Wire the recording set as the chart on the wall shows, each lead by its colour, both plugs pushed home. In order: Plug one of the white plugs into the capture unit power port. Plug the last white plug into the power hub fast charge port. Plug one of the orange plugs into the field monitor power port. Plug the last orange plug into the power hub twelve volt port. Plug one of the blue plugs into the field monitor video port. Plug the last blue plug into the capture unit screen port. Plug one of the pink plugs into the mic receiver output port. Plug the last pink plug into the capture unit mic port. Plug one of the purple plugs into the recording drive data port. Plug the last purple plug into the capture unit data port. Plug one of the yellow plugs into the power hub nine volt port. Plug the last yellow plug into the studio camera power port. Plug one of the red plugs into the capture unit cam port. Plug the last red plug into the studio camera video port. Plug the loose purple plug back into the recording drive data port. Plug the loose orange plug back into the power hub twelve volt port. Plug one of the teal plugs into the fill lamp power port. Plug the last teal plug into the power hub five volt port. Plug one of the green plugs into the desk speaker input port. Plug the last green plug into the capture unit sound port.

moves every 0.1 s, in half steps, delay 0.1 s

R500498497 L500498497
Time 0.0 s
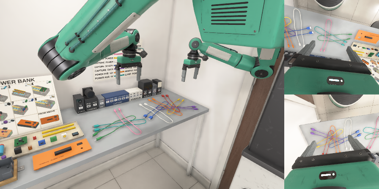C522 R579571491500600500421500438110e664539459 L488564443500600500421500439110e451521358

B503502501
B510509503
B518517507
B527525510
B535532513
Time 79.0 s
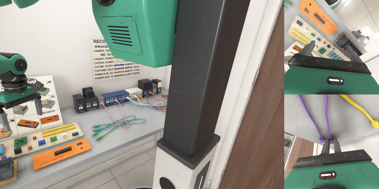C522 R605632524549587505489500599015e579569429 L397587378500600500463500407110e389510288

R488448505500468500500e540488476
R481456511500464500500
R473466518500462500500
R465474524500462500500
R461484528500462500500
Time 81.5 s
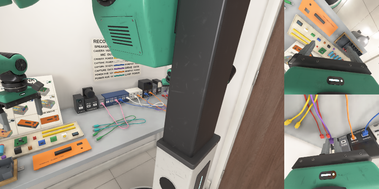C522 R552617558485586548405500470015e611549456 L397587378500600500463500407110e389510288

R462514530498462501500
R467522529498470501500
R472528529501478502500
R478530524501488502500
R485526516500496500500
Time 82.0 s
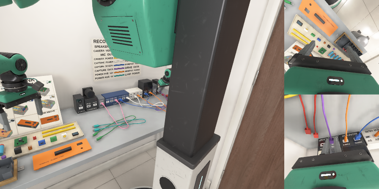C522 R542622567471586541418500443015e608544471 L397587378500600500463500407110e389510288

R492514506
R498504501
hold
hold
R497496505
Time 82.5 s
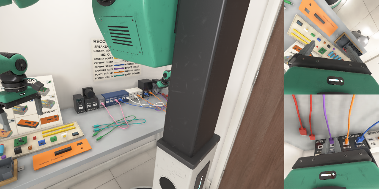C522 R539626569470586540419500441015e604546474 L397587378500600500463500407110e389510288

R493496511
R490498513
R490498513
R490496513
R492498515
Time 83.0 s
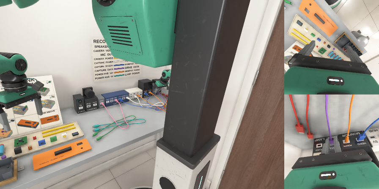C522 R537626572470587540419499441015e601546476 L397587378500600500463500407110e389510288

R490498519
R490498522
R493498516
hold
hold
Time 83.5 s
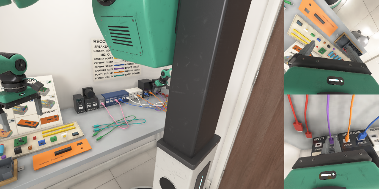C522 R536626573471587539419499441015e599546478 L397587378500600500463500407110e389510288

R498498510
R500498506504500502515
R501498502504500502507
R503494497
R510476487
